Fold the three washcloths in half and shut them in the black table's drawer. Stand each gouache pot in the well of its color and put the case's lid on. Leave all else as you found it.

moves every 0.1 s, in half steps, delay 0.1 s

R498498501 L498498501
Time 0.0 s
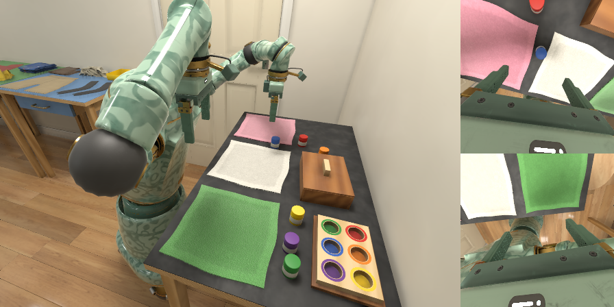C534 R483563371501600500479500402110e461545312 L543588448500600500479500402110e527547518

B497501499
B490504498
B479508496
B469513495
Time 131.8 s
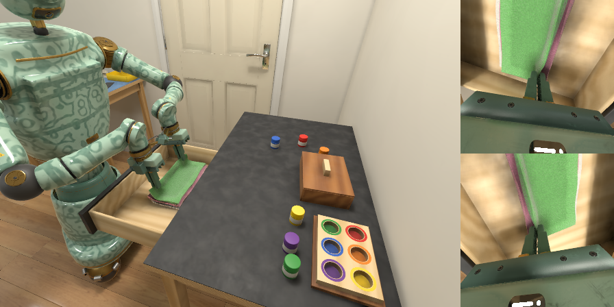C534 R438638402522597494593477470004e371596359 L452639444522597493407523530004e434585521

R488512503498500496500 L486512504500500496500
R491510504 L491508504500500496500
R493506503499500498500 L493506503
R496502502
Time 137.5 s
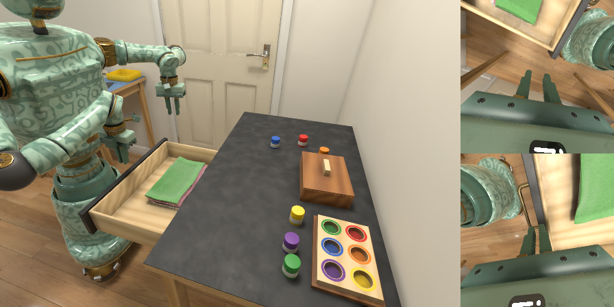C534 R406621417496600501595504469009e377581352 L441601481499600500401499510024e434555553

R468502518499500498503 L500482552500490500500
R468506518498500496503e500512506 L501484554502490499500
R465510519498500494490 L499486555502490499500
R465516519500500494500 L500486556500490500500
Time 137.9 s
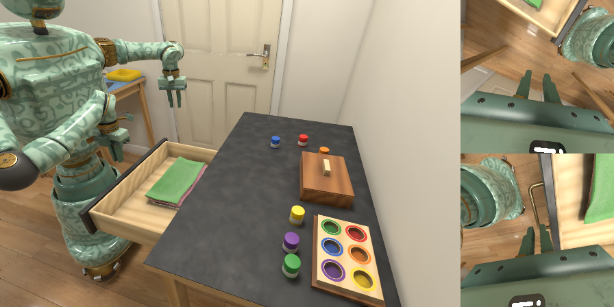C534 R400623420499600500595501469012e377581353 L441598490500600500400500504024e429553560

R468518518500500494500 L500486556500490500500
R472522516498500494500 L500486558501490502500
R478524514498498494500 L500488556501490502500
R486526508498500494500 L500488556500488500500
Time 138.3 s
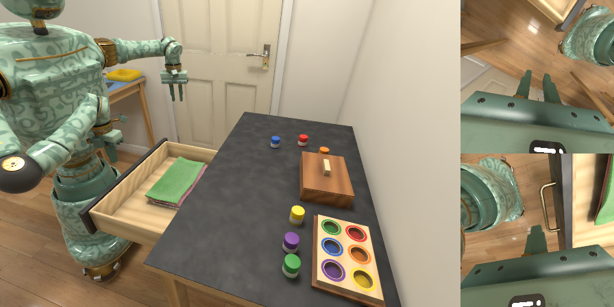C534 R394627424503600499595496469000e377585354 L442595502499600499400499497024e421551570

R493526503498500494500 L500488556502488499500
R498530501498500494500e476532506 L501486556502490499500
R498536501498500494500e472538505 L501486556500490500500
R497540499498500494500 L500486556500490500500
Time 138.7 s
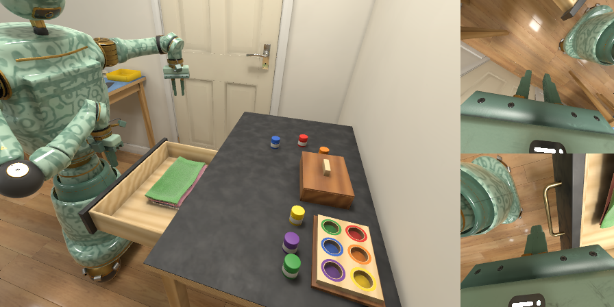C534 R393634425508600497595492469000e372593357 L442592516500600499401500488024e410548580

R497542499498500494500 L500486556501490502500
R498540501500500494500 L499488550503490501500
R500536500 L501490543502492499500
R500530500498500496500 L499490535500494500500
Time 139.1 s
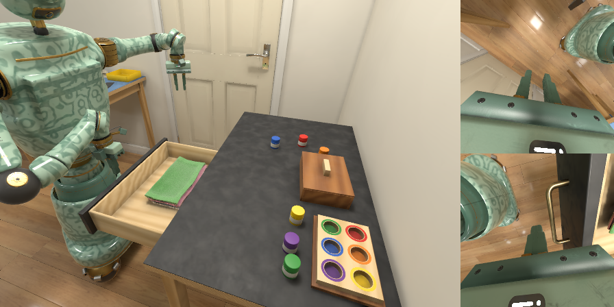C534 R392642425511599496594488469000e368598357 L442590525499600500402499482024e403547584

R500520500498500496500 L500492526500496500500
R498510501 L499496513
hold
hold
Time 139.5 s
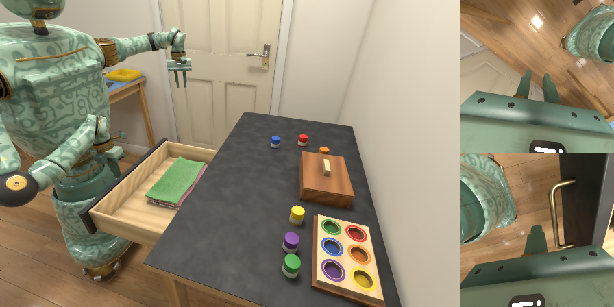C534 R392646424513599496594486469000e364601358 L442589530499600500402499479024e399546587

R500500500 L500500500
hold
R507500497499500498500
R516498496
R523498493498500496500
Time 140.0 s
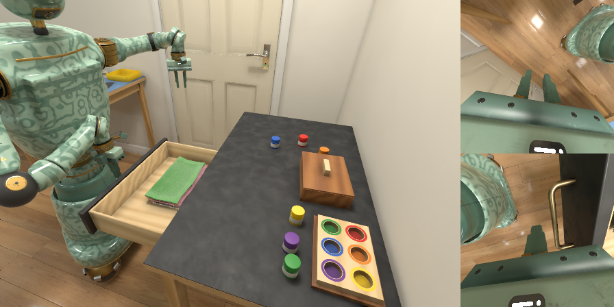C534 R393646424513599496594486469000e364601358 L442589530499600500402499479024e399546586

R528500490498500494500
R532500489498500494500
R533500491500500494500
R540500488499500492500e498502501
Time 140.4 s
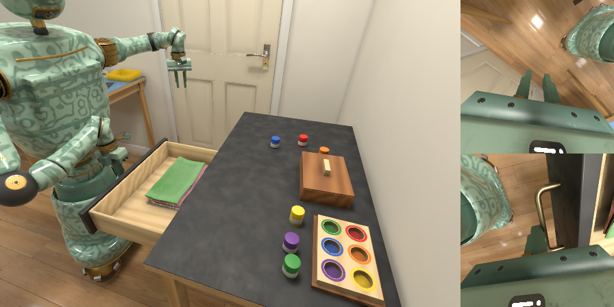C534 R398646423516599495594483470000e365600358 L442589530500600500402499480024e399546586

R542500487497500493500
R542500487497500493500
R540500488497500493500
R540500488497500493500
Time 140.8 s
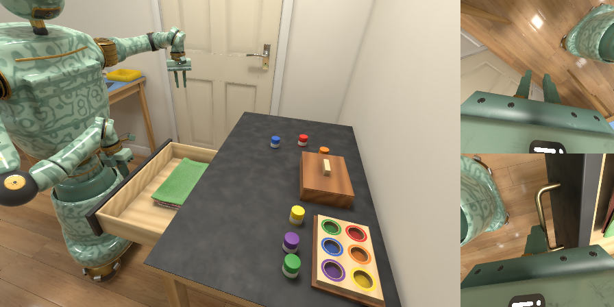C534 R405646421519598494593480470000e365600358 L442589530500600500402499480024e399546586

R542500487499500492500
R542500487499500492500
R542500487496500491500
R542500487496500491500
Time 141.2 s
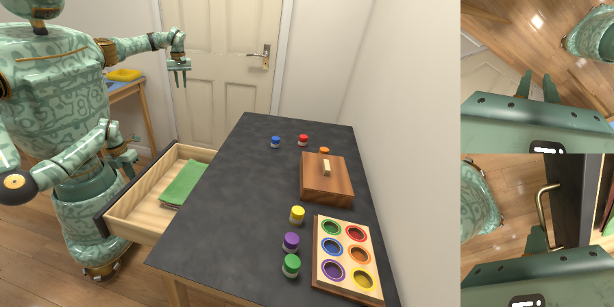C534 R411646418523597493592476470000e366599358 L442589530500600500402500479024e399546586

R542500487497500493500
R542500487499500492500
R540500488499500492500
R540500488497500493500
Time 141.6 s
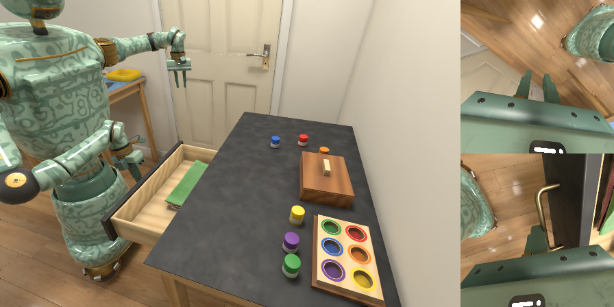C534 R418646416527596491591472471000e367598358 L442589530500600500402500479024e399546586

R540500488497500493500
R542500487497500493500
R542500487497500493500
R542500487499500492500
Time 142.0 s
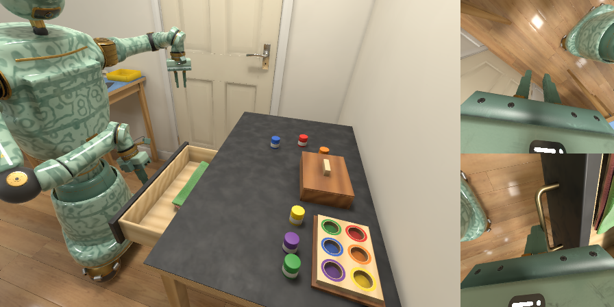C534 R425646414531595490590468471000e369597358 L442589530500600500402500479024e399546586

R540500488499500492500
R540500488497500493500
R540500488497500493500
R540500488497500493500
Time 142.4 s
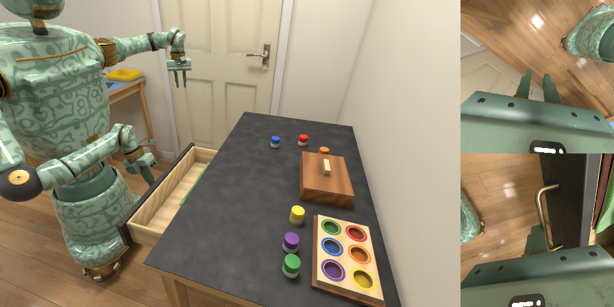C534 R433646411535593489589463472000e371596359 L442589530500600500402500479024e399546586

R540500488497500493500
R540500488499500492500
R540500488499500492500
R540500488497500493500
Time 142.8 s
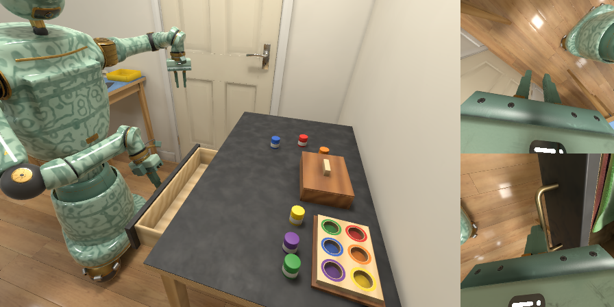C534 R440646409539591488587459472000e372596360 L442589530500600500402500479024e399546586

R540500488497500493500
R541500489497500493500
R540500488499500492500
R540500488499500492500
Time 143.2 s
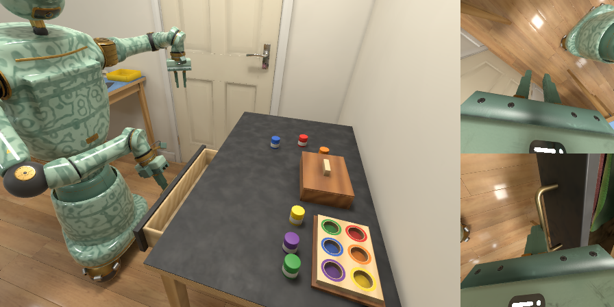C534 R446646407542590486585456473000e374595361 L442589530500600500402500479024e399546586

R542500487499500492500
R540500488497500493500
R540498488497500493500
R538498488497500493500
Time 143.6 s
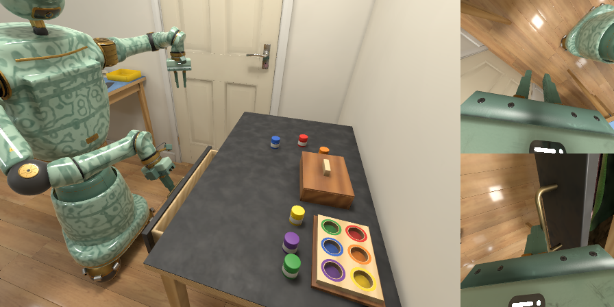C534 R453646405546588485583452473000e376594362 L442589530500600500402500479024e399546586

R540498488499500492500
R537498489499500492500
R533498491497500493500
R527498493
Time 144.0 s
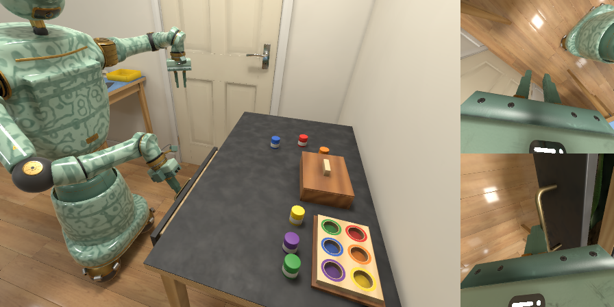C534 R460646403550585484581448474000e378593364 L442589530500600500402499479024e399546586

R524498494498500496500
hold
R510498498
hold
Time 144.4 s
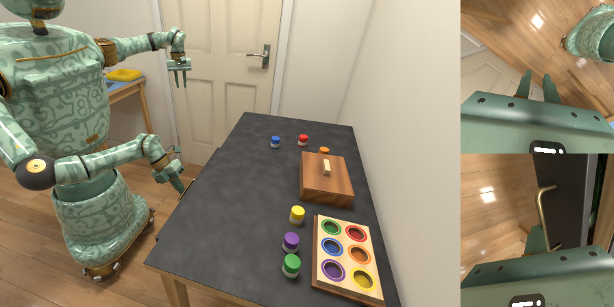C534 R463646402551584483580447474000e379593365 L442589530500600500402499479024e399546586

hold
R510498498
R514498496
R516500496
R516500496
R516500496
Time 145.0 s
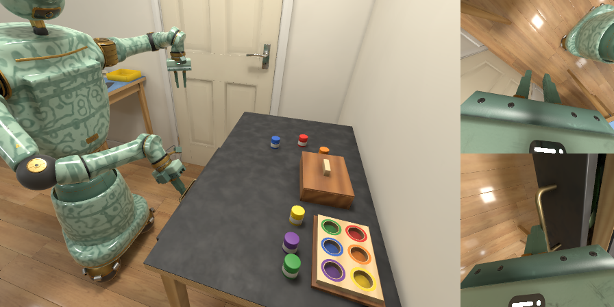C534 R464646402551584483580446474000e379593365 L442589530500600500402499479024e399546586

R516500496501500497500
R516500498
R516500496
R517500495499500498500
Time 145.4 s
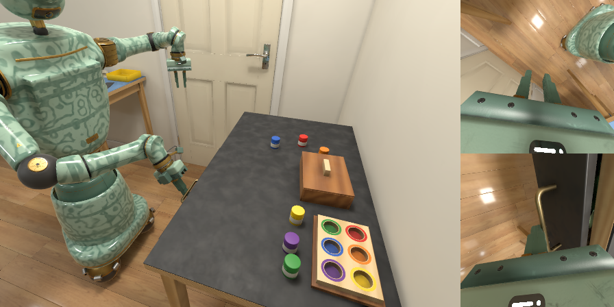C534 R465646401551584484580446474000e380592366 L442589530500600500402499479024e399546586

R517500495
R516500496
R516500496
R516500496
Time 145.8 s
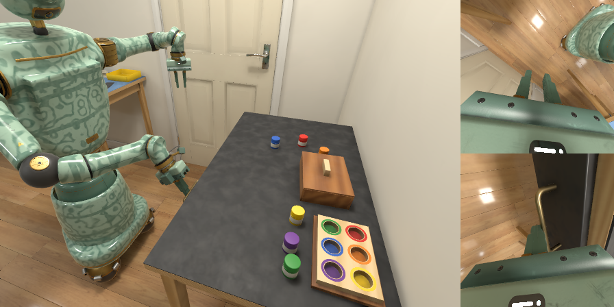C534 R467646400552584483580446474000e381592366 L442589530500600500402499479024e399546586

R516500496
R516500496
R517500495
R516500496
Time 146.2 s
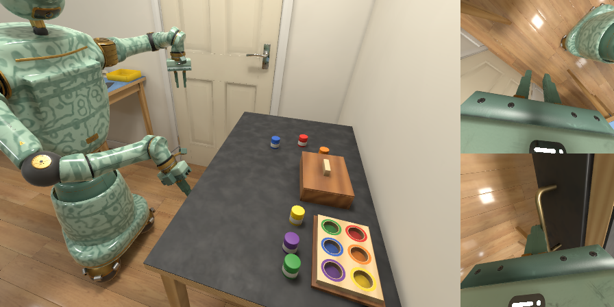C534 R469646400552584483580446474000e382592367 L442589530500600500402499479024e399546586

R516500496
R516500496
R516500496
R516500496
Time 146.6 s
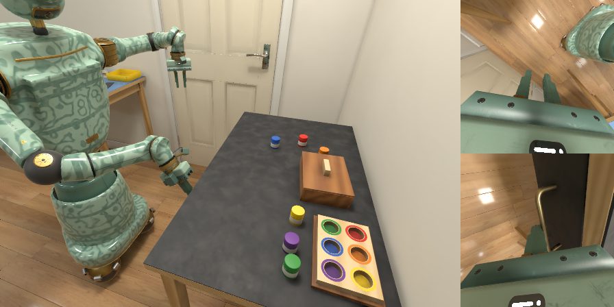C534 R471646399552584483580446474000e383591368 L442589530500600500402499479024e399546586

R517500495
R517500495
R516500496501500497500
R516500496
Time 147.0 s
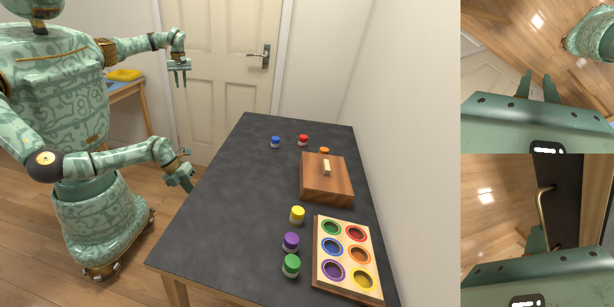C534 R473646399552584483580446474000e383590369 L442589530500600500402499479024e399546586

R516500496
R516500496
R516500496
R516500496
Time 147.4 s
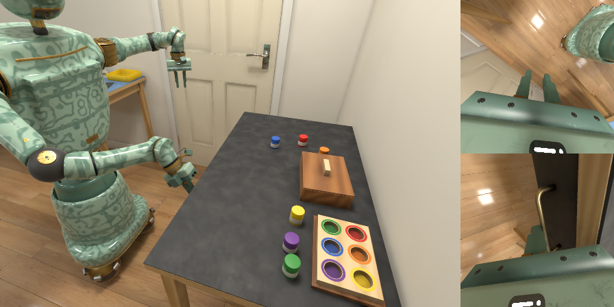C534 R475646398552584484580445474000e384590370 L442589530500600500402499479024e399546586

R502500499500500500500
R502500499499500498500
hold
hold
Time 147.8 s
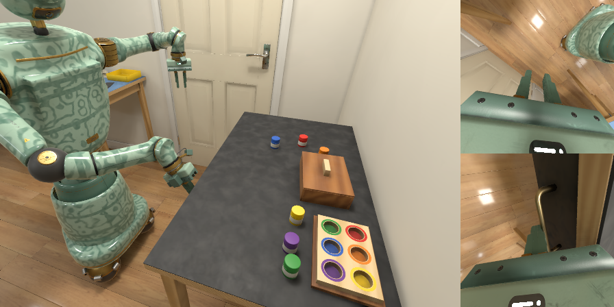C534 R475646398552584484580445475000e384590370 L442589530499600500402499479024e399546586

hold
hold
R486494508
R469488515499502498510
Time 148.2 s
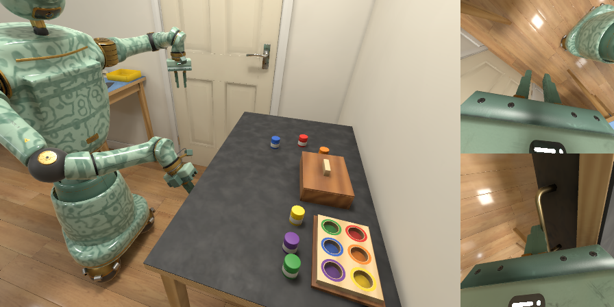C534 R475646398553584484580445475000e384590370 L442589530499600500402499479024e399546586

R455480523500502500507
R451474529500502500503
R458468530503506503500
R469460530506512504505
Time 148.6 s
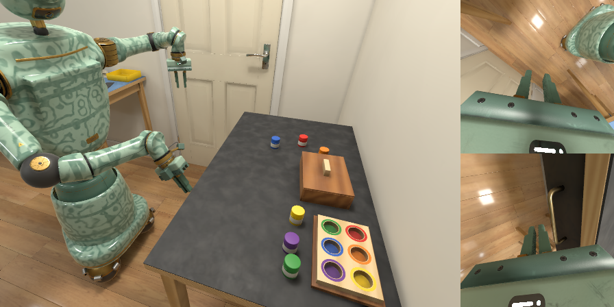C534 R466642403553583483579445473008e381592367 L442589530499600500402499479024e399546586

R478450531510516504500
R483442531513520505504
R487436531513520505500
R490432532513520505504e527478519
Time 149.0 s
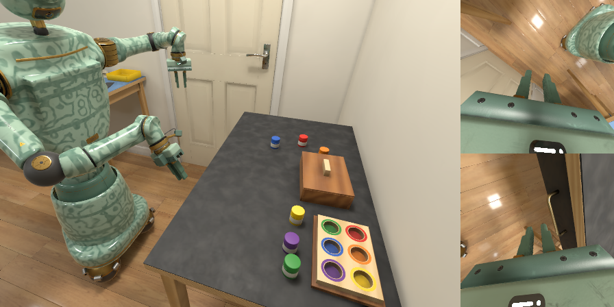C534 R461630410547587484576451457016e383591369 L442589530499600500402499479024e399546586

R491434536513520505500
R492440538513520505504
R493450540514522507500
R493458542514524507504
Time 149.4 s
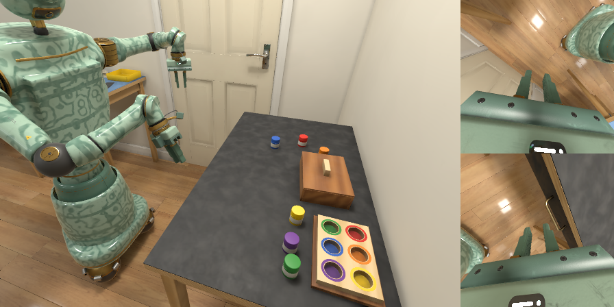C534 R459619417542590486571458444024e387588372 L442589530499600500402499479024e399546586

R493462546514524507500
R492464549514526507504
R495464550514526507500
R496466554515526509505
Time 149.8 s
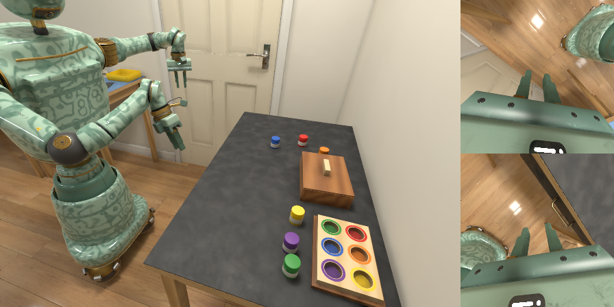C534 R457610428534593489560470426032e394582382 L442589530499600500402499479024e399546586

R496470558515526509500
R497470562514528507504
R498472564514528507500
R499474565516526508504
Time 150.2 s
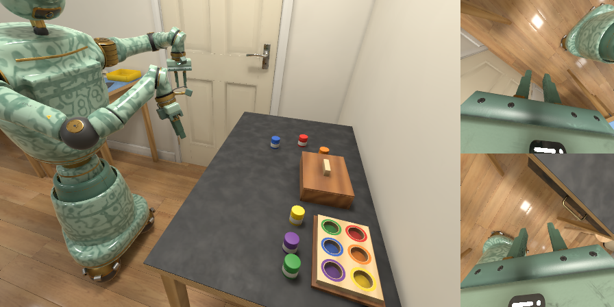C534 R457605440527596493547480414041e398577389 L442589530499600500402499479024e399546586

R499478570516526508500
R501480569514526507503
R502486566513524505500
R501488560513520505500
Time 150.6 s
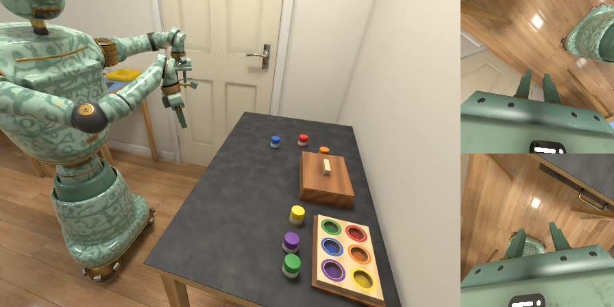C534 R457600456520598499529493405048e402569403 L442589530499600500402499479024e399546586

R502492547510516504500
R501494534507512501500
R501498519504506500500
R499498507502502499503
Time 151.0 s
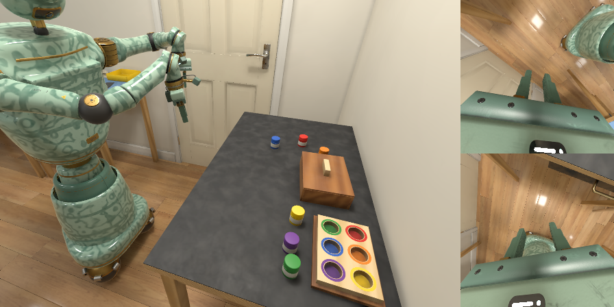C534 R458599463518598503521499402048e402567409 L442589530499600500402499479024e399546586

R500498500500500500500
hold
hold
hold
hold
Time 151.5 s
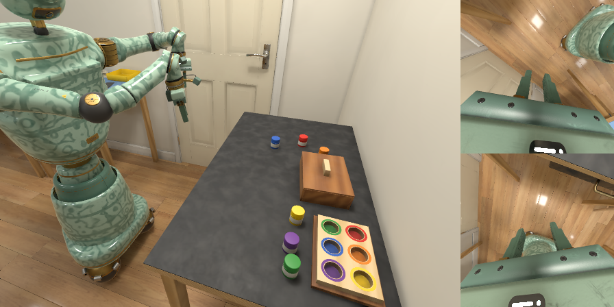C534 R458599464518598503520499402051e402567410 L442589530499600500402499479024e399546586

B501500500
B503500500
B504501500
B506501500
B507501500
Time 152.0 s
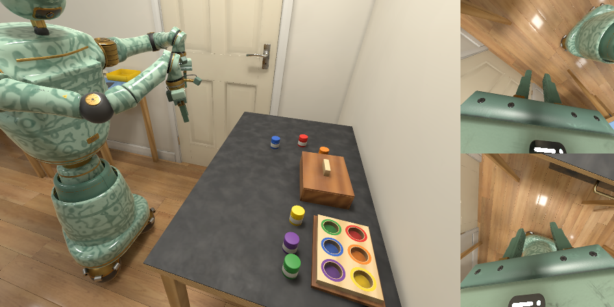C534 R459599463517598503520500402051e404567409 L443589529499600500402499479024e400546586

B508502500
B509502500
B511502500
B513502500
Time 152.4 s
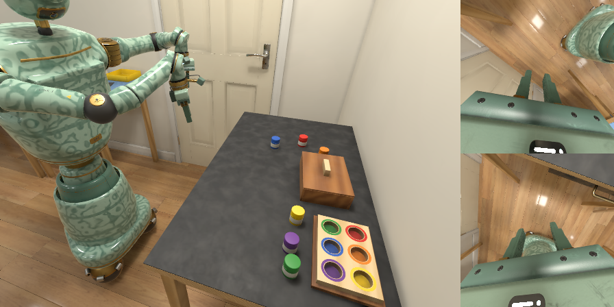C534 R462599463518598503520499402051e406567409 L446589529499600500402499479024e403546586

B514503500
B515503500
B516503500
B517503500
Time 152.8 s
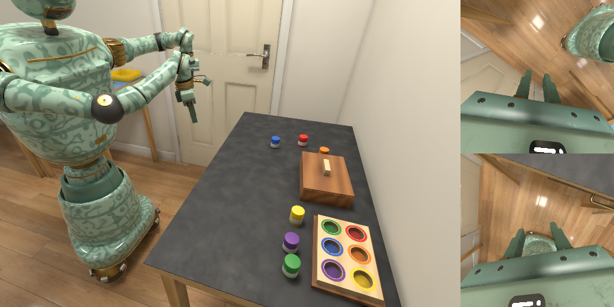C534 R468599462518598503520499402051e412567408 L452589528499600500402499479024e409546585

B519503499
B520504499
B521504500
B521504500
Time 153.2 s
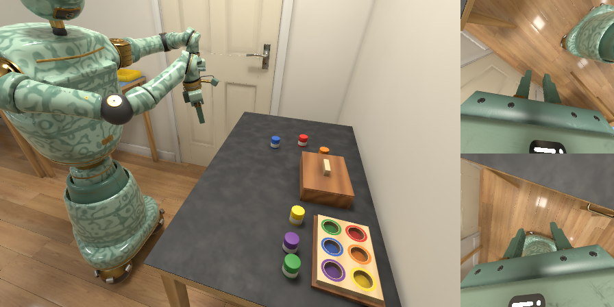C534 R477599460517598503520500402051e422567406 L461589527499600500402499480024e419546583

B522504500
B523504500
B525504500
B525505500
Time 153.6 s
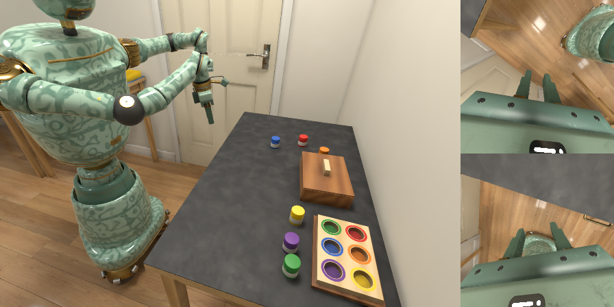C534 R485599459518598503520499402051e429567405 L469589525499600500402499480024e426546582

B526505500
B526505500
B527505500
B528505500
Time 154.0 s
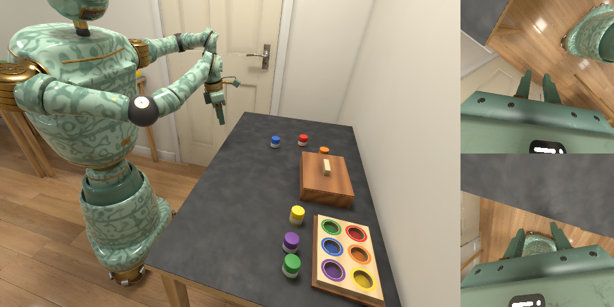C534 R496599458518598503520499402051e440567404 L480589524499600500402499480024e437546581

B528505500
B528505500
B528505500
B529506500
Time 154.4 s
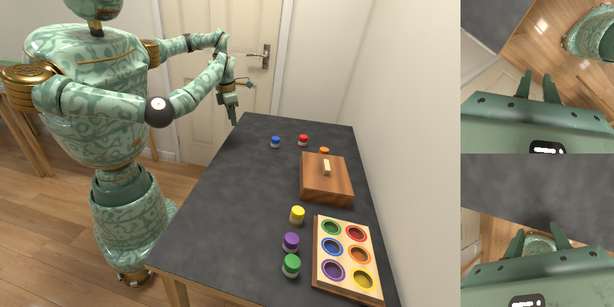C534 R509599456518598503520499402051e455567402 L493589522499600500402499480024e452546579

B529506499
B529505499
B529505500
B529505500
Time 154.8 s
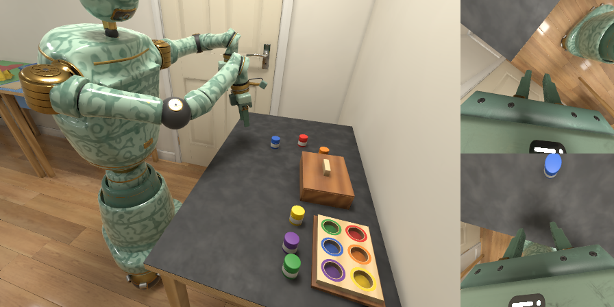C534 R520599454517598503520499402051e464567400 L504589520499600500402499480024e461546577

B529506500
B529506500
B528505500
B528505500
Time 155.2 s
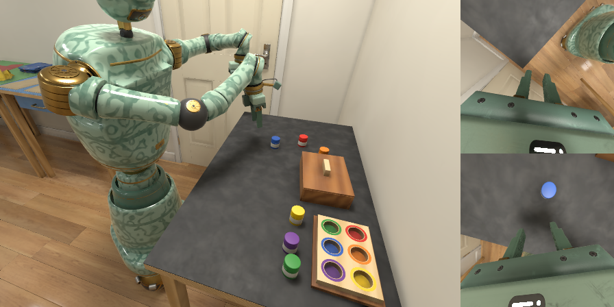C534 R532599452518598503520500402051e476567399 L517589519499600500402499480024e474546576

B528505500
B527505500
B527505500
B526505500
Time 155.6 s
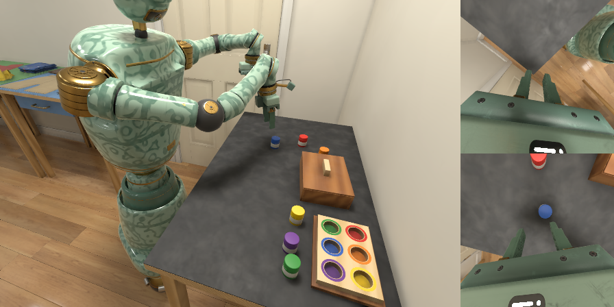C534 R544599451517598503520499402051e488567397 L528589517499600500402499480024e485546574

B525504500
B524504500
B524504499
B523505499
